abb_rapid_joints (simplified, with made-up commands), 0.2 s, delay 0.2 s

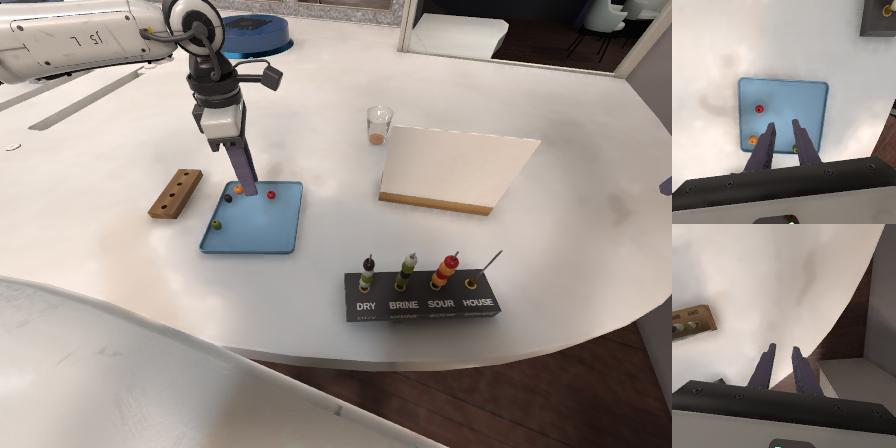R joints -66 147 60 42 115 -94 -162, 599 -395 177, 0 0 -100, -24 -97 0, 30. L joints 113 61 -108 104 -78 89 -18, 445 321 106, 0 -1 -100, -86 -51 1, 31. Torso joints 400. Base. Head 20 51. Camera 142 26 444, 60 22 -77, 34 -94 0
T_ROB_R: MoveAbsJ [-66.1,146.5,60.4,41.6,114.7,-94.4,-162.3], v10, fine, tool0;
T_ROB_R: g_MoveTo 29.9;
T_ROB_L: MoveAbsJ [113.0,61.1,-108.3,103.5,-78.4,89.4,-18.4], v10, fine, tool0;
T_ROB_L: g_MoveTo 31.1;
Set_torso [399.8];
Set_base [0.0,0.0,0.0];
Set_head [19.9,50.6];

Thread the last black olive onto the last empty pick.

T_ROB_L: MoveAbsJ [109.7,67.6,-109.0,94.7,-82.6,89.0,-32.0], v300, fine, tool0;
